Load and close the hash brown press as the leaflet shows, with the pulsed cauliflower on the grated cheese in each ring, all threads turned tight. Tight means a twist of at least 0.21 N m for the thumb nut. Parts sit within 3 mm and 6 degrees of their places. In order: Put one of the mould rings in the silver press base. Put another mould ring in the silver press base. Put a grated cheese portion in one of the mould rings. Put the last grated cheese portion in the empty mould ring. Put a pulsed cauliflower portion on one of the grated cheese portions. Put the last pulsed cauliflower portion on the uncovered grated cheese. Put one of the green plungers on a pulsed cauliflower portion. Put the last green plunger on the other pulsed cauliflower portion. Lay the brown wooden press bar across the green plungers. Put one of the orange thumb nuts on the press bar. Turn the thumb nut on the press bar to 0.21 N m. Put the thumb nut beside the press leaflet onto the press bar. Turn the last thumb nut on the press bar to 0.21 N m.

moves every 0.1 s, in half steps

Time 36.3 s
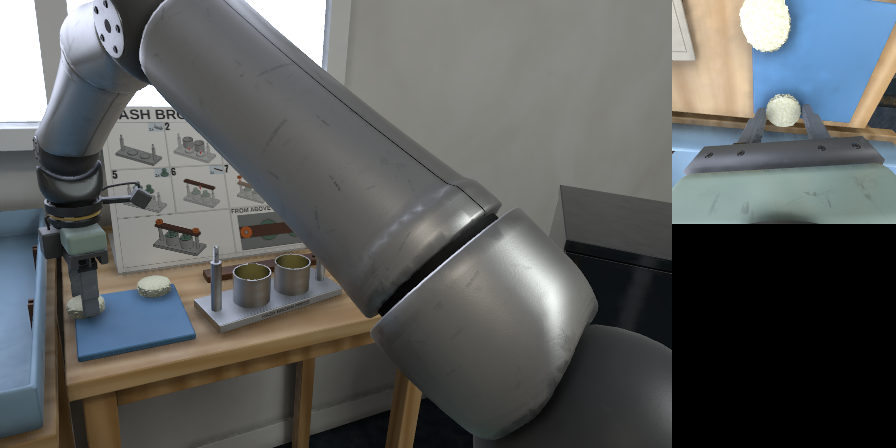C521 R416601411500600500562500422050e469501350

hold
R500500500500500500497
hold
hold
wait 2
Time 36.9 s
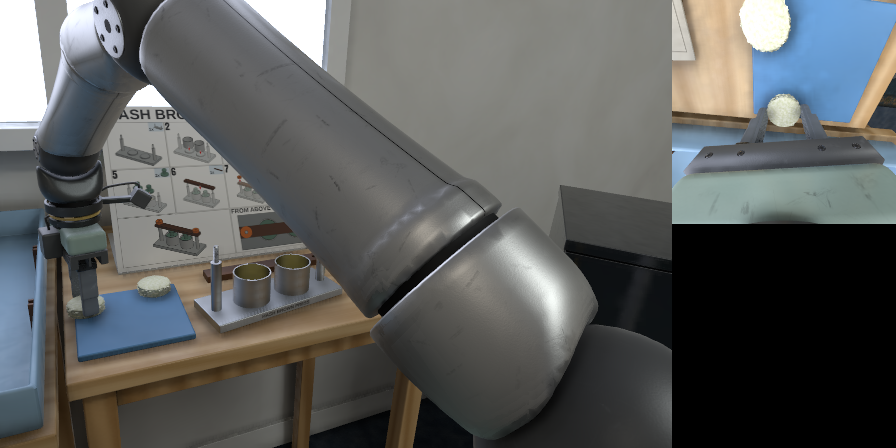C521 R416601411500600500562500422048e469501350

R502478501
R508454502
R526434505
R545426511
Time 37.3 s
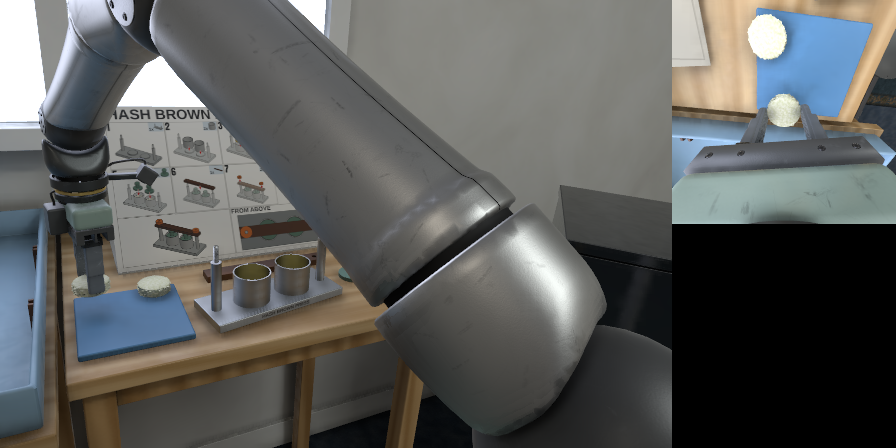C521 R420591412500600500562500422048e472496348

R561424514
R572430517
R580440519
R584448520
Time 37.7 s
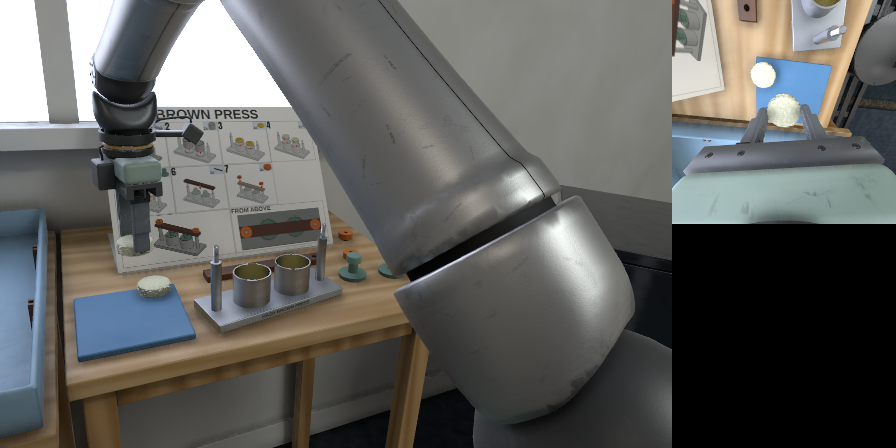C521 R437576416500600500562501422048e482484346

R586458521
R589464522
R593474523
R595486524
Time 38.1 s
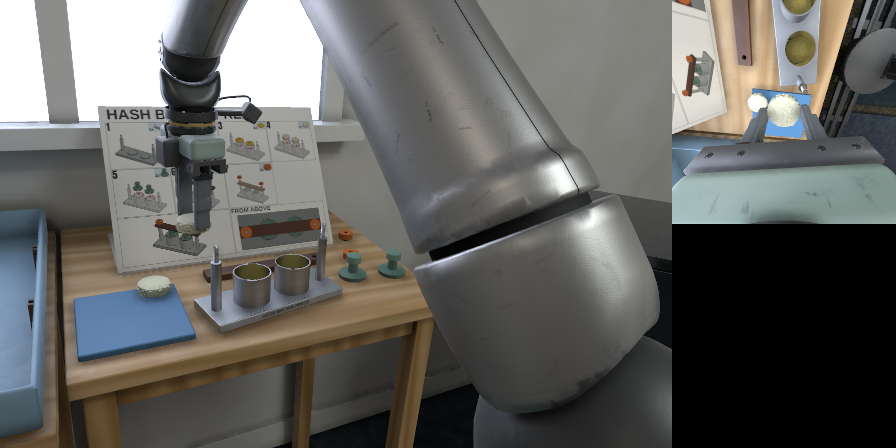C521 R457569421500600500562501422048e493476346

R593508523
R587530522
R564552515
R541568510
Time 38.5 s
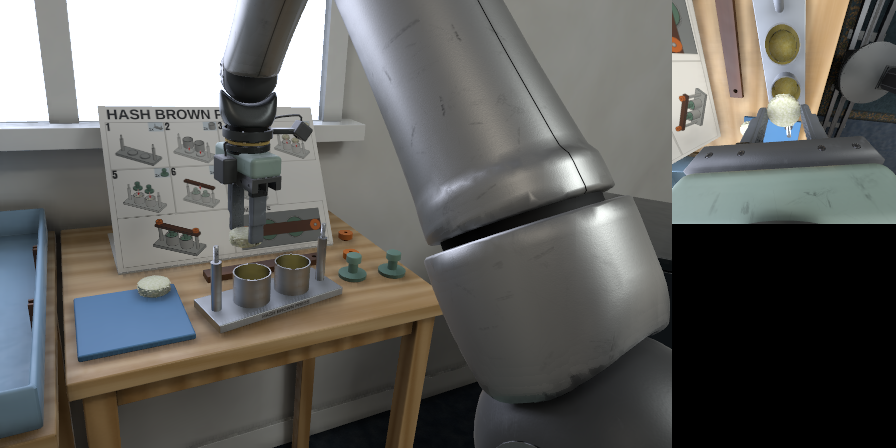C521 R472575424500600500562500422048e499474349

R519560506
R506540502
R501520498
hold
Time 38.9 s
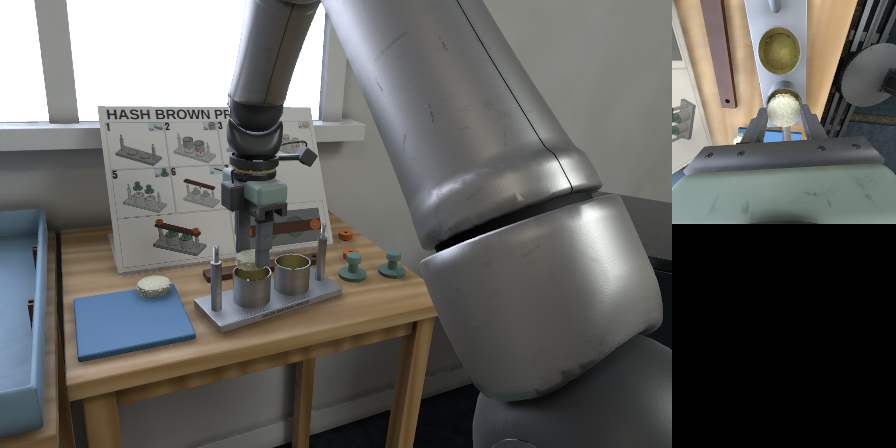C521 R475585425500600500562500422048e499478352

hold
hold
R499510502
R499520502
R500522500
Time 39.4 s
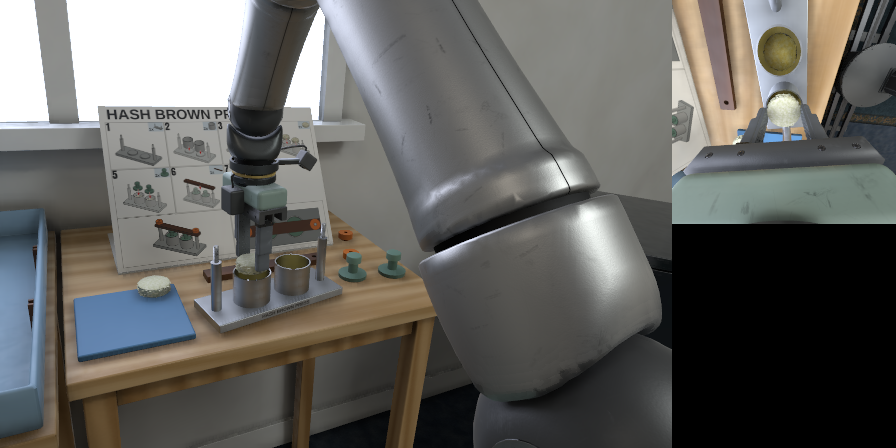C521 R475587425500600500562500422048e498479353

R501518498
R500512500
hold
hold
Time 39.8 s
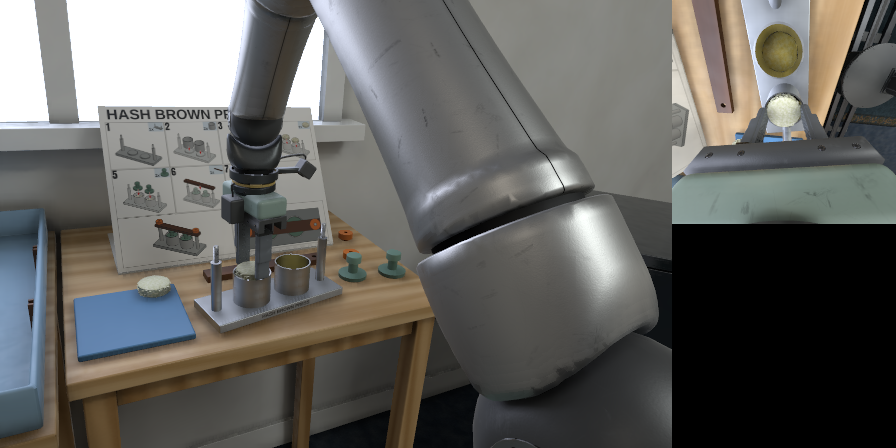C521 R475590425500600500562500422048e498480354

hold
R500500500500500500515
hold
hold
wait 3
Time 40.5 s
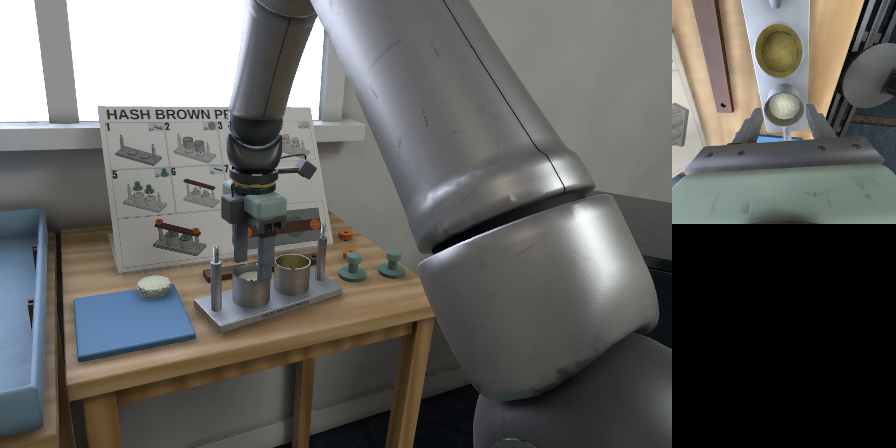C521 R475590425500600500562500422063e498480354

hold
hold
hold
R500478500
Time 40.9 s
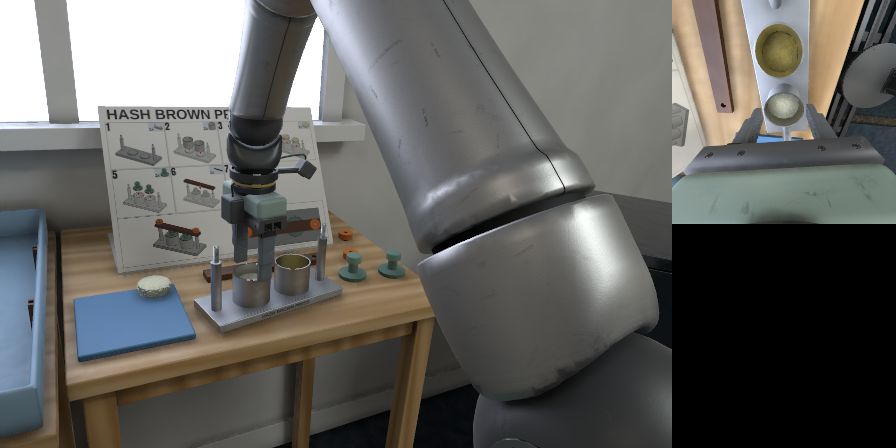C521 R475590425500600500562500422063e498480354

R496454501
R483432501e511480482
R465424504
R440440505
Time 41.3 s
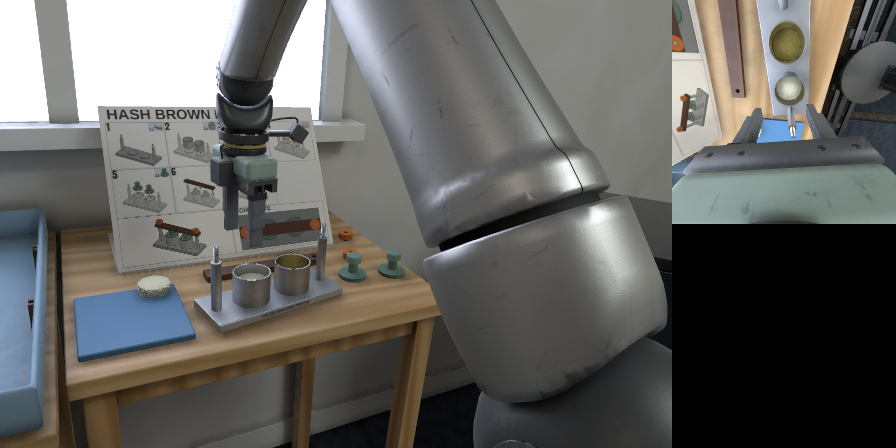C521 R469575426500600501562501422063e499476350

R419466507
R408496508
R408520508
R412540510
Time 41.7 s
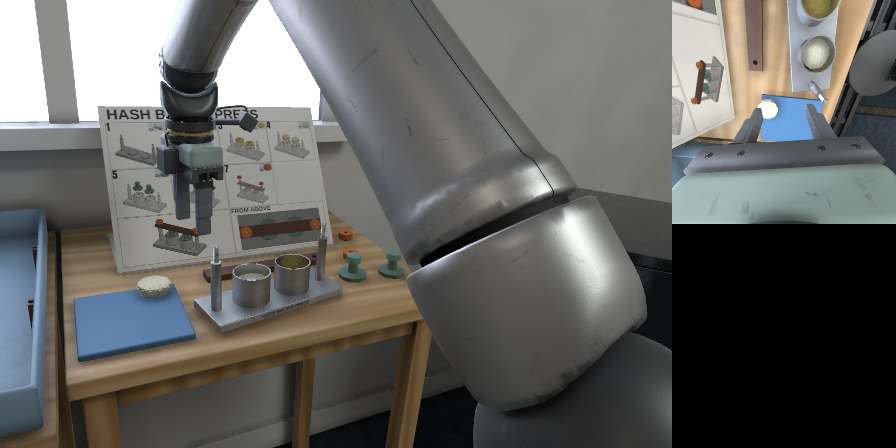C521 R449575427500600500562500422063e491482352

R419552507
R434560506500500500500
R449564504
R470554504
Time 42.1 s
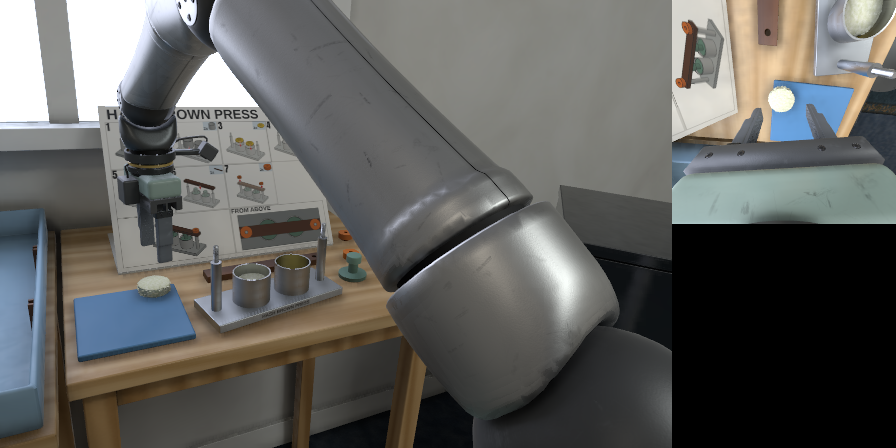C521 R436588428501600500562499422063e481495357

R487538500
R498520499
hold
hold
hold
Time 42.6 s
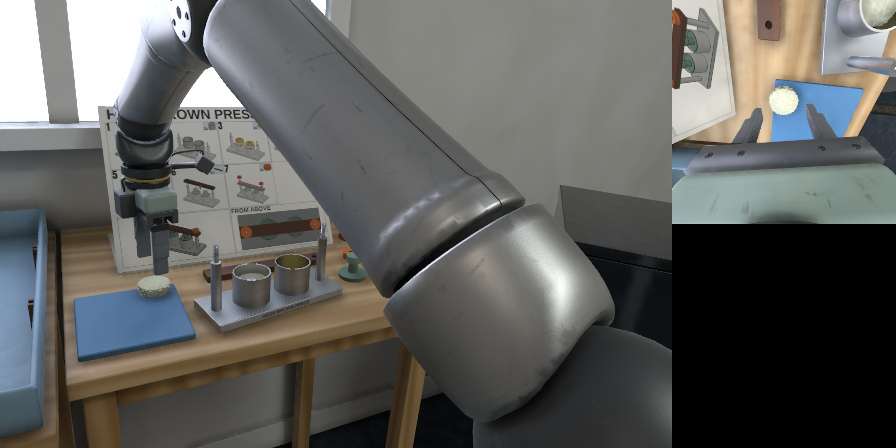C521 R435592428500600500562500422063e480498358

R500520500
R500540500
R500544500
R500534500
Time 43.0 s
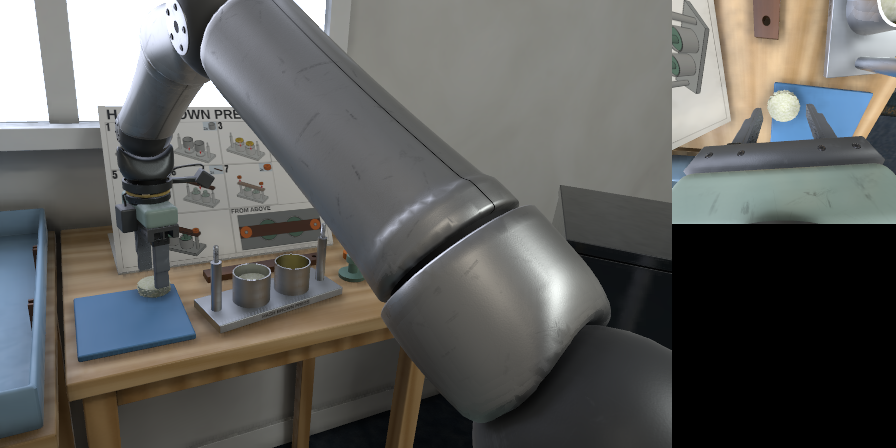C521 R435599428500600500562500422063e479501359

R502520501
hold
hold
R498498499500500500497
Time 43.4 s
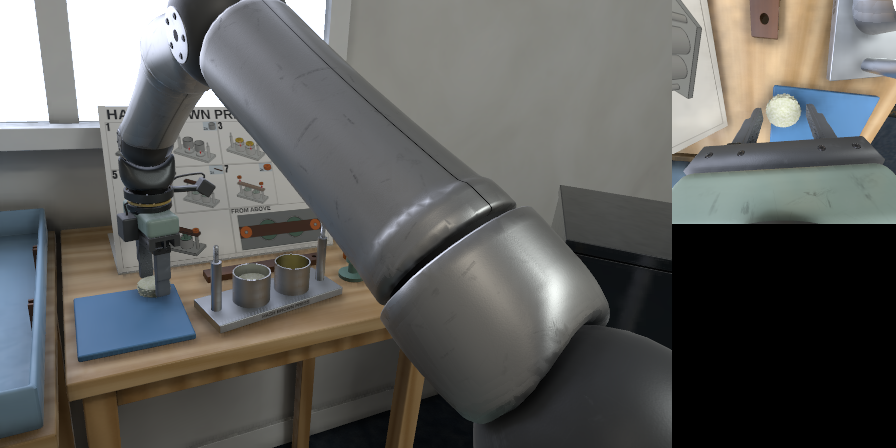C521 R435601429500600500562500422063e478502360

R498500499500500500496
R500500500
R500500500500500500497
hold
